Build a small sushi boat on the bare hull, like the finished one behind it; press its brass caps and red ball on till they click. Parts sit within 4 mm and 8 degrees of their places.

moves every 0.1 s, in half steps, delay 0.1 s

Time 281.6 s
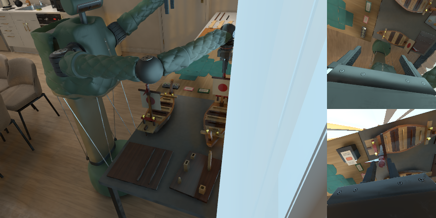C535 R575647539500600500462500408032e473599463 L503571585500600500473500404110e507553704

R496470498
R498478497
hold
hold
R497496500502500499468
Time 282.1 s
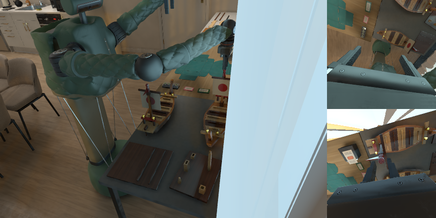C535 R576642539500600500462500408032e473596464 L503571585500600500473500404110e507553704

hold
hold
hold
hold
hold
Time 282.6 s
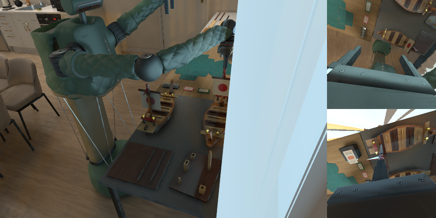C535 R576642539501600501462501408000e473596463 L503571585500600500473500404110e507553704

hold
R496500498
R496502498
R496504498
R497502500
R497500500
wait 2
